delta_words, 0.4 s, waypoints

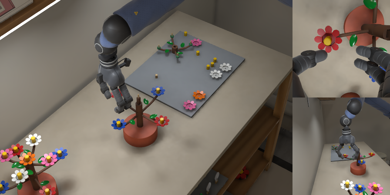R -150 1245 1218, 2 100 -3, 60 -4 -80, 57, tips 0 -40 166, 15 39 167, -15 39 167. Base. Camera 1390, -2 71 70, 100 3 0

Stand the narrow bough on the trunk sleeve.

R right 5 near 2 tipaway 0 close 1t500500500i500500500m500500500 B500500500
